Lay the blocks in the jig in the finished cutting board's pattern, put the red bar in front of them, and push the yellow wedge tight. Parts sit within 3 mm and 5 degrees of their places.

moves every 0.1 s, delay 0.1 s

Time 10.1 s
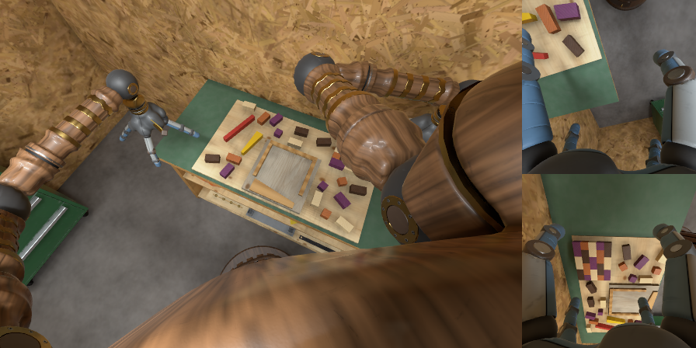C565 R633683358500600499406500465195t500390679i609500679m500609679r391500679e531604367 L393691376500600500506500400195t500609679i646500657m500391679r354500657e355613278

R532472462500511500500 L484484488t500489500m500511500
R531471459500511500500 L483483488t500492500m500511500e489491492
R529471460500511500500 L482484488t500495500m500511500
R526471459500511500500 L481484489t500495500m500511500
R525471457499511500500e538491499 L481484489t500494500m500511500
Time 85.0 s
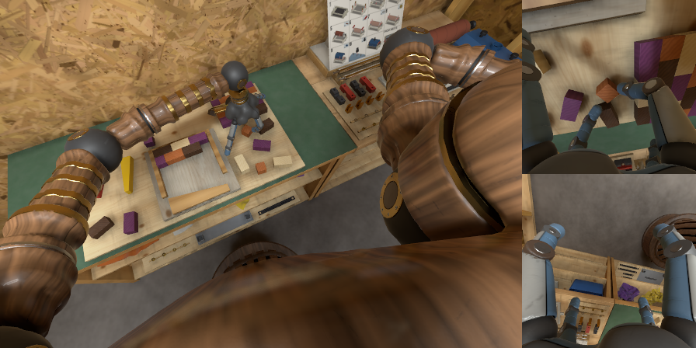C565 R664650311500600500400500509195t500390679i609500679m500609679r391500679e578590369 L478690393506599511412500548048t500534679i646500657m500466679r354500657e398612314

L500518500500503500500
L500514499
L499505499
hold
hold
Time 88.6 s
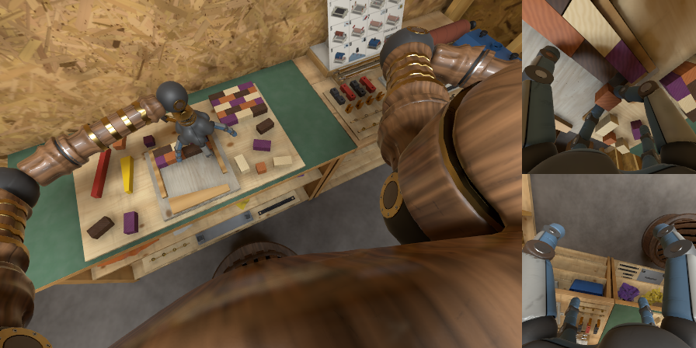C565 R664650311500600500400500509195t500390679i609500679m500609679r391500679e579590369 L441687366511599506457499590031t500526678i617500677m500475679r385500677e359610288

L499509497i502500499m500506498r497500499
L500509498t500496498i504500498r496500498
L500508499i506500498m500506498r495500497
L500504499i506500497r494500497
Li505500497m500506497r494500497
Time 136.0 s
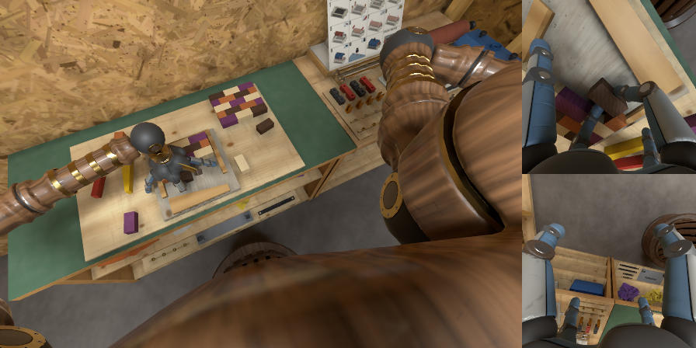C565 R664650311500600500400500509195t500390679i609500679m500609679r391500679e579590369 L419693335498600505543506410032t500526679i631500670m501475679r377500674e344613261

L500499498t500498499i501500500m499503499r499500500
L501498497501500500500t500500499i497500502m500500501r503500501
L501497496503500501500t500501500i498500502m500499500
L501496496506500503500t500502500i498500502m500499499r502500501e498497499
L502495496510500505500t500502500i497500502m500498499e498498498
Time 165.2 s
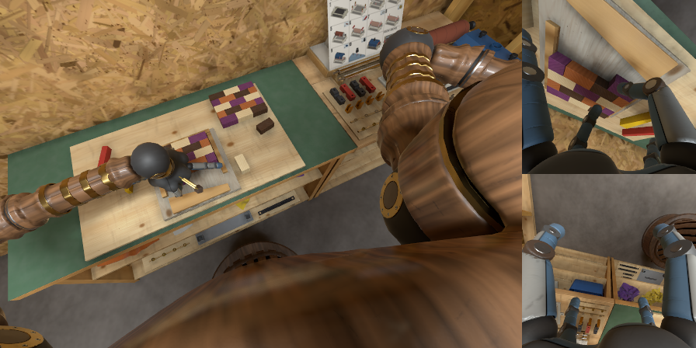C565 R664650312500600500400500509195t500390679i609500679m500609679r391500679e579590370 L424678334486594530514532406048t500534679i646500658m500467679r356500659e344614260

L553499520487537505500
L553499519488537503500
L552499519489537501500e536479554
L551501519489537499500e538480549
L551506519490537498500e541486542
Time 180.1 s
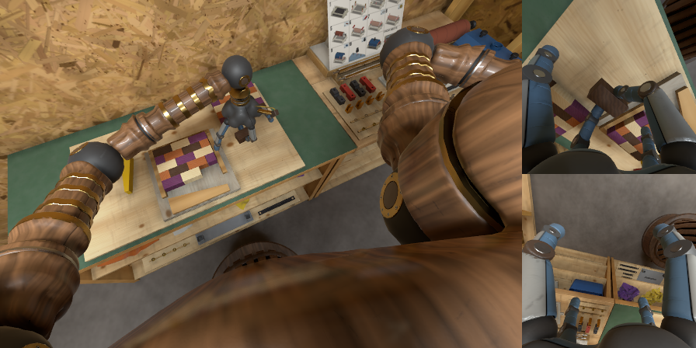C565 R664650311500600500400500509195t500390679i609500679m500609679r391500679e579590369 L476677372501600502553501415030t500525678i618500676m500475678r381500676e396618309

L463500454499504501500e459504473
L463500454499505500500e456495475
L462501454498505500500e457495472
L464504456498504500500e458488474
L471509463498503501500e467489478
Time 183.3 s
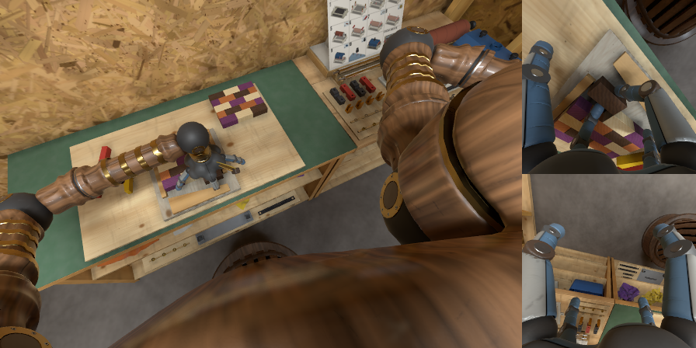C565 R664650311500600500400500509195t500390679i609500679m500609679r391500679e579590369 L447691338495599510543511410036t500528679i625500672m500472679r375500672e360622278

L501495500515500507500t500505500i509500495m500495500r491500495e501497504
L497497507512500506500i514500490r486500491
L494499514510500504500t500503500i514500490r485500489
L492501519509500504500i511500491r489500491
L492501517506500503500i508500494r493500494
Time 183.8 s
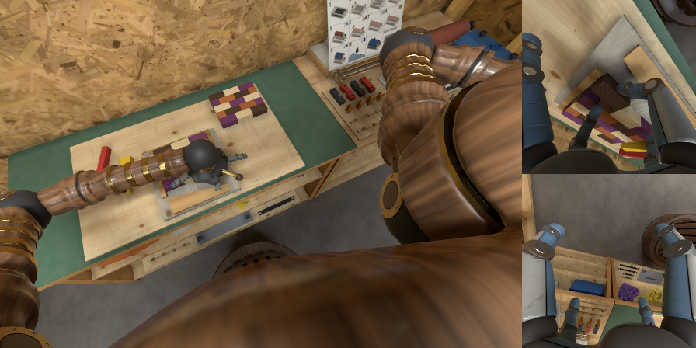C565 R664650311500600500400500509195t500390679i609500679m500609679r391500679e579590369 L446690343485594532540535415047t500534679i639500663m500467679r361500663e360621280

L495501510503500502500r495500496
L498500504502500501500i502500498
hold
Li501500499
hold
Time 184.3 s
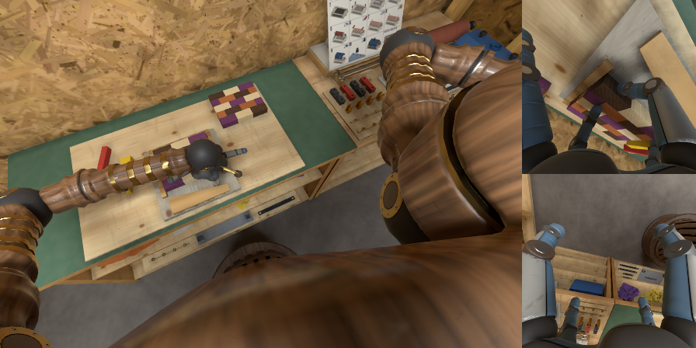C565 R664650311500600500400500509195t500390679i609500679m500609679r391500679e579590369 L444690347482592536539540417048t500534679i645500658m500467679r354500657e361621281

hold
hold
hold
L500500499t500499500
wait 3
L501499495m500506500
L502495492e499498501
L499480493500499499500m500506500e496493503
L491467497500497498500t500497499i499500501m500504498e491489500
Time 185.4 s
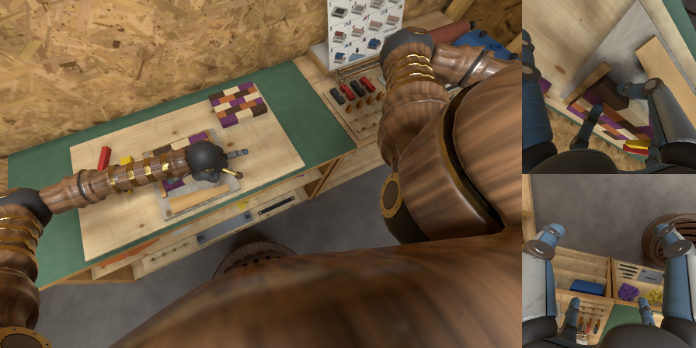C565 R664650311500600500400500509195t500390679i609500679m500609679r391500679e579590369 L445689345483592536539540417042t500533679i646500657m500471679r354500658e361621281

L471471499499492495500t500488495i495500504m500515492r504500503e481491483
L450483500497486493500t500495500i499500500m500502500r500500499e471496464
L439492500497482491500i501500499r499500499e471499454
L438496499497481491500t500500503e475500453
L439499499497481492500t500498499i501500500m500504499e480500457
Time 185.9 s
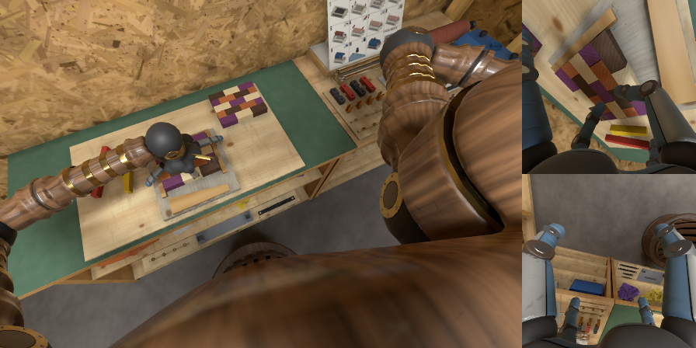C565 R664650311500600500400500509195t500390679i609500679m500609679r391500679e579590369 L423678345487595530561531427031t500527678i645500658m500477678r354500657e349617267

L440500500496481493500t500489495i494500505m500516492r506500505e485501462
L440499500496481493500t500499500i499500500m500499500r500500501e489500466
L439499500496481493500i501500499r499500499e491499471
L439500500496481494500i504500497e492499476
L439500500496481495500e494498482
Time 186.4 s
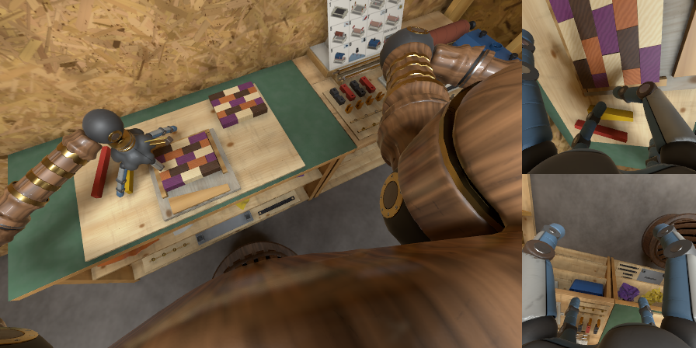C565 R664650312500600500400500509195t500390679i609500679m500609679r391500679e579590369 L391678345492598518587516453026t500524678i645500658m500478677r355500658e341617245

L439499500495481495500m500498501e495496487
L439499500495481495500e496495491
L439500500495481496500e496495496
L440502499495480497500e496494500
L441508499495481497500e498495504
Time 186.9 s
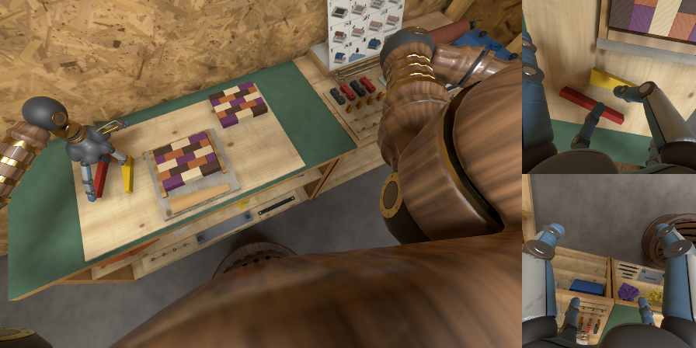C565 R664650312500600500400500509195t500390679i609500679m500609679r391500679e579590369 L358678345497600507599504486030t500525679i646500657m500476679r354500658e338615238

L445516500495483498500e500497507
L462526499497488499500e503503508
L480530499499494500500
L493521499500498501500
hold
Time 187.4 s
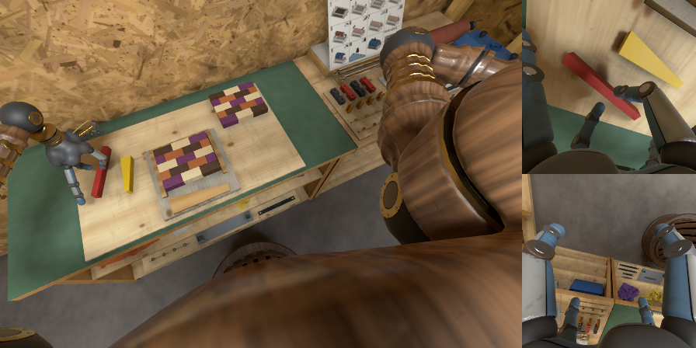C565 R664650311500600500400500509195t500390679i609500679m500609679r391500679e580590369 L337690344501600500600499509030t500525679i646500658m500475679r354500658e339616240

hold
L501500499
hold
hold
L500508500500499500500
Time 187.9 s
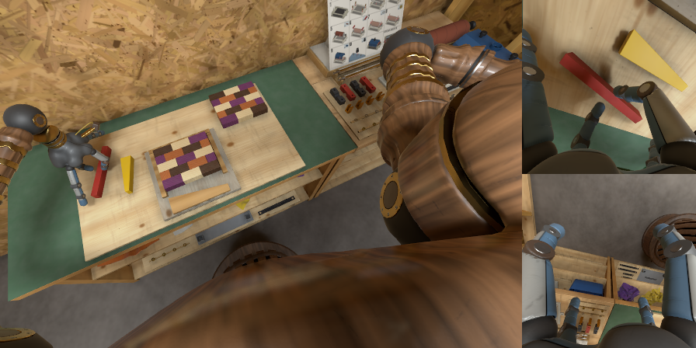C565 R664650312500600500400500509195t500390679i609500679m500609679r391500679e579590369 L337691344500600500600500509030t500525679i646500658m500475679r354500658e339617240

L500516500
L500514499
L500506499
hold
hold
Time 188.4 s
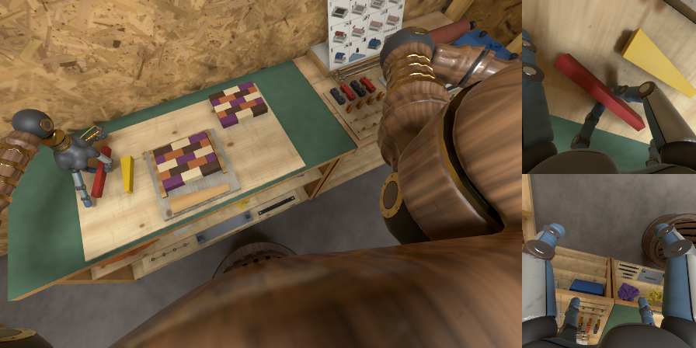C565 R664650311500600500400500509195t500390679i609500679m500609679r391500679e579590369 L337696345500600500600500510030t500525679i646500658m500475679r354500658e341619240

hold
L500500499t500495500m500505500
L500501499
Lt500495500m500505500
Lt500495500m500505500
Lt500498499i499500500m500505498r501500501
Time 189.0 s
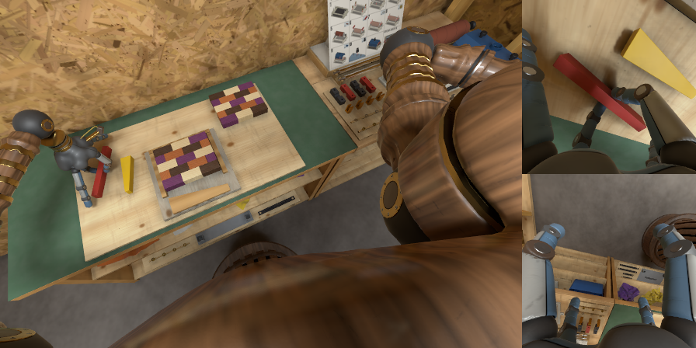C565 R664650311500600500400500509195t500390679i609500679m500609679r391500679e579590369 L337697345500600500600500510020t500520679i646500658m500480679r354500658e341620240

Lt500494496i496500503m500511494r505500505
Lt500490493i493500506m500517489r508500506
L500496499t500489494i492500506m500516491r508500506
L501479498t500488494i492500506r508500506e494490501
L505461498500502500500i492500506r508500505e490483500
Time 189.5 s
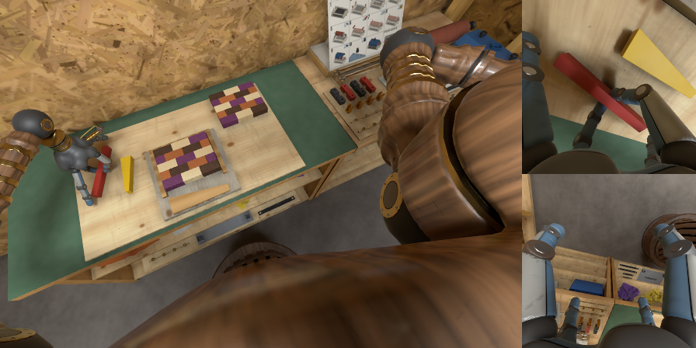C565 R664650311500600500400500509195t500390679i609500679m500609679r391500679e579590369 L338695345500600500600500510016t500519678i638500664m500482678r363500664e341619240

L521457495500509500500t500489494i492500505r508500505e491485499
L540464491500516500500i492500505m500516491r508500505e494490499
L553478489500521500500i492500505r508500505e497495500
L559490488499524500500i492500505r508500505e500499503
L562497487499525499500i491500505r509500504e503503507
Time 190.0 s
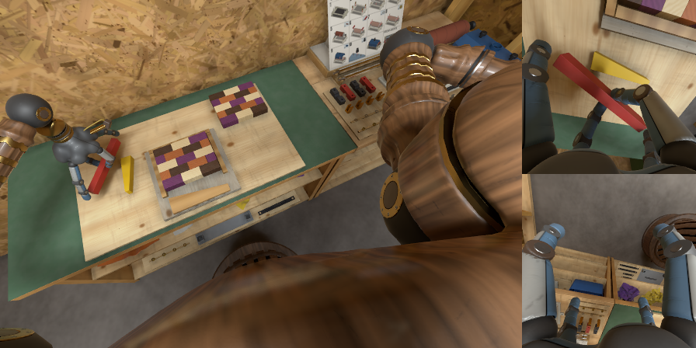C565 R664650312500600500400500509195t500390679i609500679m500609679r391500679e579590369 L355678341499600501599501484016t500518678i626500672m500482678r375500672e337613238

L562499487499525499500i493500504r508500504e504504509
L562500487499525499500e504502513
L562501487500526499500i497500501r503500502e504501517
L561500487500525499500e505500521
L561500487499525499500
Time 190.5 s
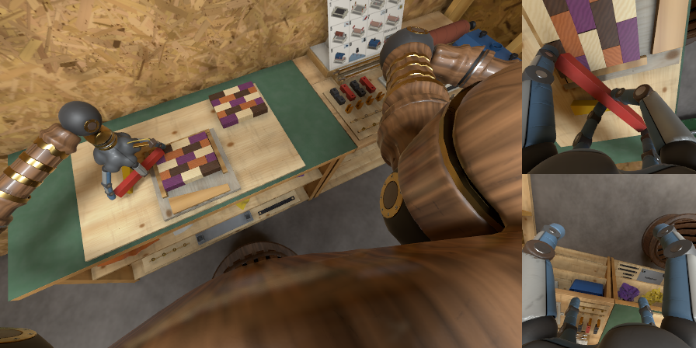C565 R664650312500600500400500509195t500390679i609500679m500609679r391500679e579590369 L389678335499600501581501441016t500518678i618500676m500482678r383500676e338614243

L561500488499525499500i497500501
L561500488500525499500
L561500487500525499500e514501535
L559503487500524499500e516500537
L548508489500519499500e516503530
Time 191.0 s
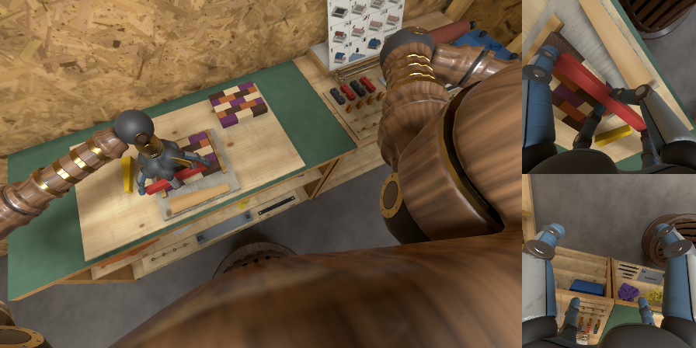C565 R664650312500600500400500509195t500390679i609500679m500609679r391500679e579590369 L423678329499600500544501410016t500518678i618500676m500482678r383500676e344615258

L535513492500514499500
L518510495500508499500
L505504497
hold
hold
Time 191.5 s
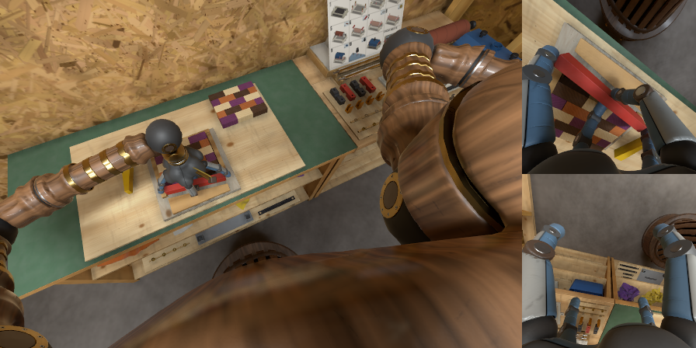C565 R664650311500600500400500509195t500390679i609500679m500609679r391500679e579590369 L435683326500600500528500404016t500518678i618500676m500482678r383500676e349617268

hold
hold
L498508499501499500500t500491495m500513493
L497516499503499501500t500493496m500511494
L498517497505500501500t500494497m500510495
L499513496507500502500m500509496
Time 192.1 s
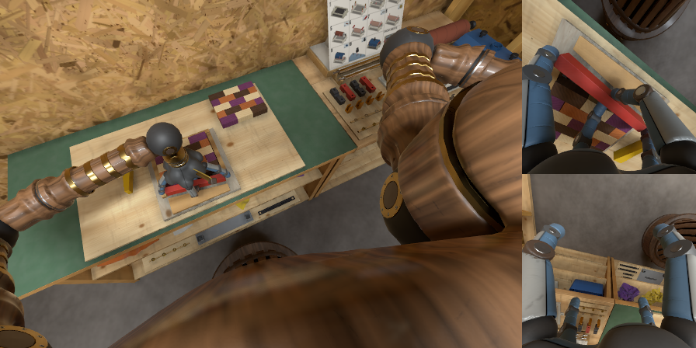C565 R664650311500600500400500509195t500390679i609500679m500609679r391500679e579590369 L435686327499600502529502404017t500518678i618500676m500482678r383500676e349618266

L499509496506500501500t500494497m500508496
L499506496504500501500t500495497m500507496
L497504497i498500501
L496502498501500500500i499500501r501500500
L496501499t500496498r500500499
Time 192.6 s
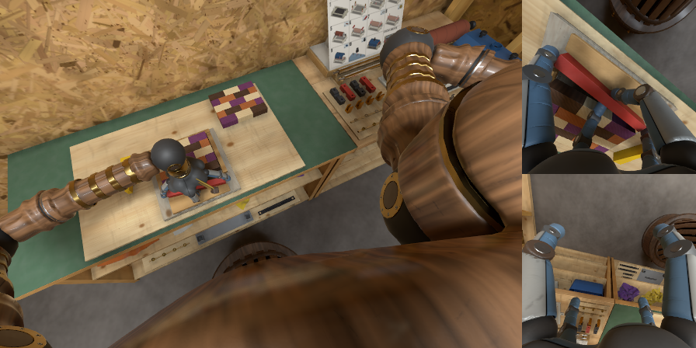C565 R664650312500600500400500509195t500390679i609500679m500609679r391500679e579590369 L434692326497599510528511405017t500518678i618500676m500481678r383500676e349621262

Li500501500r499500499
hold
Li501500499r498500500
Lt500497499m500505498r499500500
L500499498501500501500t500499499m500502499r501500500
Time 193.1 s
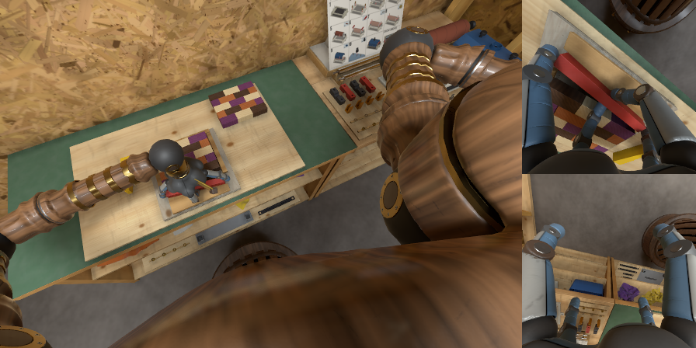C565 R664650312500600500400500509195t500390679i609500679m500609679r391500679e579590369 L434692326497599511529511405017t500518678i619500675m500481678r381500675e348620261

L501497497503501502500t500501500i499500501m500499500
L501496496509501503500t500501500
L500495497515500504500t500502500m500498500e495498492
L500496500517500504500t500502500m500498500e496498493
L498497503515500504500t500506500i505500497m500494500r495500498
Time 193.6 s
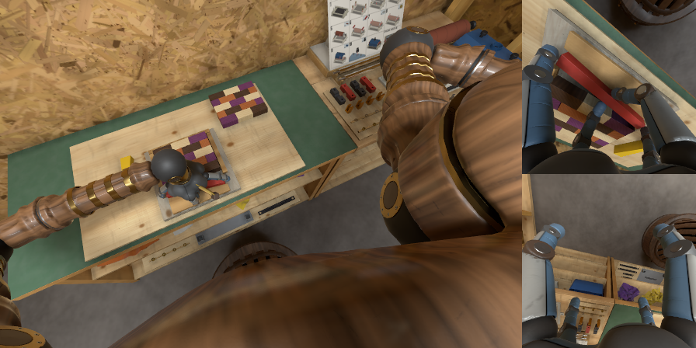C565 R664650311500600500400500509195t500390679i609500679m500609679r391500679e579590369 L434690325493597523527524407021t500520678i618500676m500479679r382500675e347620259

L495499507510500503500t500508500i516500491m500493500r484500491
L493501510506500502500t500508501i517500490m500494500r480500488
L491502511504500501500t500506501i516500489r481500488
L491501511503500501500t500504501i513500490r487500491
L494501507i510500492r493500494
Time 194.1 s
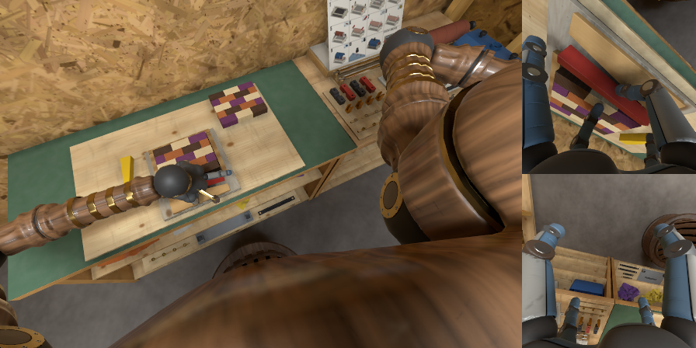C565 R664650312500600500400500509195t500390679i609500679m500609679r391500679e579590369 L431690331488591539526541412038t500530679i635500666m500472679r362500664e346620257

L497500503501500500500r497500497
Lr497500497
Lt500498499
L499499499i501500499
Lt500497500r495500496
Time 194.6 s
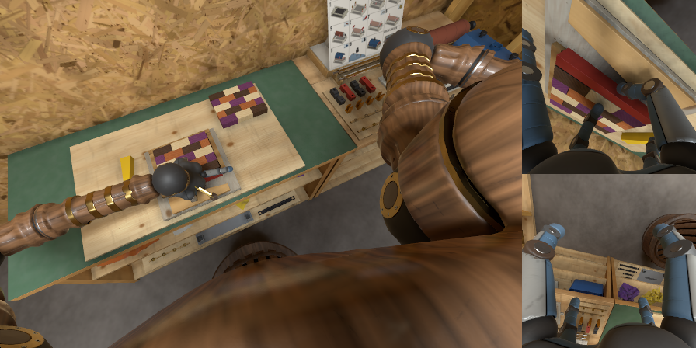C565 R664650312500600500400500509195t500390679i609500679m500609679r391500679e579590369 L430690333488591540525542413042t500533679i645500658m500471679r357500661e346619257

hold
Lt500498500r498500498
hold
L500500498t500501499m500497500
L501499494t500502499
